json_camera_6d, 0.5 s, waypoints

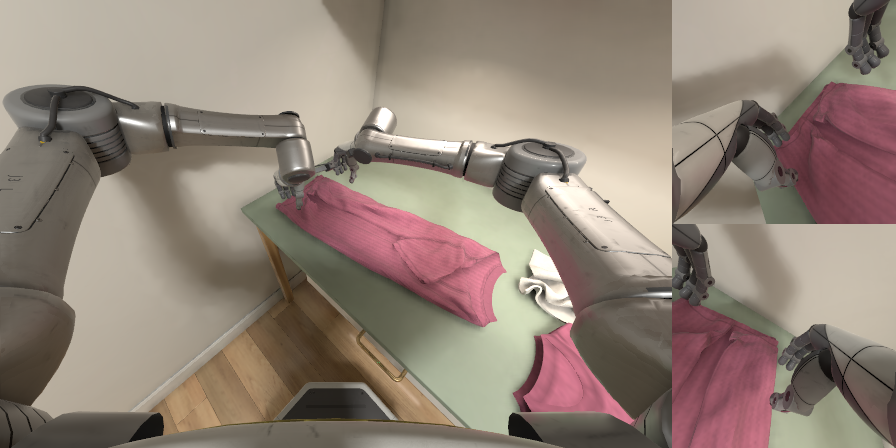R 31 -167 800, 0 66 75, -61 -59 53, 46, tips 14 20 134, 24 82 135, 6 82 135, -11 82 131. L -127 -77 729, 0 65 76, 50 65 -56, 45, tips 14 -20 134, 25 -82 135, 7 -81 136, -11 -82 131. Base. Head 0 49. Camera 1332, 0 -65 -76
{"right": {"position": [0.031, -0.167, 0.800], "rotation": [-0.793, 0.458, -0.402, -0.609, -0.591, 0.528], "gripper": 0.046, "thumb": [0.014, 0.020, 0.134], "index": [0.024, 0.082, 0.135], "middle": [0.006, 0.082, 0.135], "ring": [-0.011, 0.082, 0.131]}, "left": {"position": [-0.127, -0.077, 0.729], "rotation": [0.864, -0.380, 0.329, 0.503, 0.654, -0.565], "gripper": 0.045, "thumb": [0.014, -0.020, 0.134], "index": [0.025, -0.082, 0.135], "middle": [0.007, -0.081, 0.136], "ring": [-0.011, -0.082, 0.131]}, "base": [0.000, 0.000, 0.000], "head": [0.000, 0.851]}

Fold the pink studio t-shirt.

{"right": {"position": [-0.041, -0.183, 0.852], "rotation": [-0.748, 0.504, -0.432, -0.664, -0.565, 0.490], "gripper": 0.045, "thumb": [0.014, 0.020, 0.134], "index": [0.024, 0.082, 0.135], "middle": [0.006, 0.082, 0.135], "ring": [-0.011, 0.082, 0.131]}, "left": {"position": [-0.158, -0.074, 0.758], "rotation": [0.811, -0.444, 0.380, 0.585, 0.613, -0.532], "gripper": 0.046, "thumb": [0.013, -0.020, 0.134], "index": [0.024, -0.081, 0.135], "middle": [0.007, -0.081, 0.136], "ring": [-0.011, -0.082, 0.131]}, "base": [0.000, 0.000, 0.000], "head": [-0.003, 0.851]}
